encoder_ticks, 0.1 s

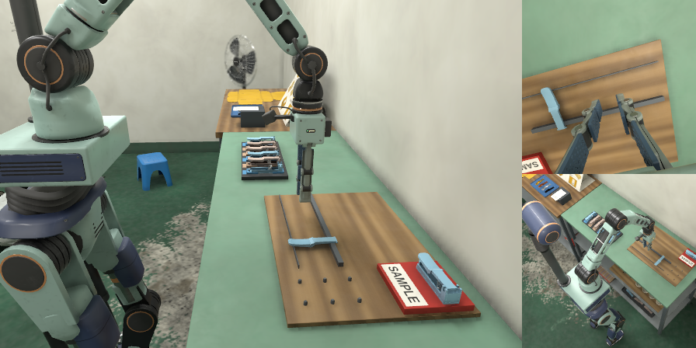R joints 2 41 0 101 0 38 -3, 533 -21 81, 0 0 -100, -1 100 0, 29. Torso joints 439. Base. Camera 394 -793 435, 5 93 -38, 100 -5 0
2074,2510,2047,3200,2048,2482,2012,29,439,0,0,2048

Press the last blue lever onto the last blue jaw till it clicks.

2141,2526,2048,3167,2044,2497,1949,29,439,0,0,2048
